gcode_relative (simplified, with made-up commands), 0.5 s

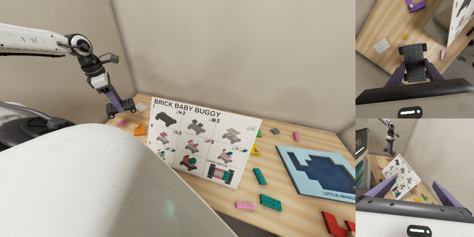R 346 -135 416, 35 88 -32, 91 -24 34, 128. L 243 575 198, 17 -5 -98, -32 -95 -1, 63. Base. Head 46 44. Camera 127 59 548, 50 52 -70, 72 -69 0

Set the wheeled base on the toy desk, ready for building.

T2 G91 G1 X-81.0 Y-8.1 Z-74.1 A-0.1 B0.1 C15.7 S52.8
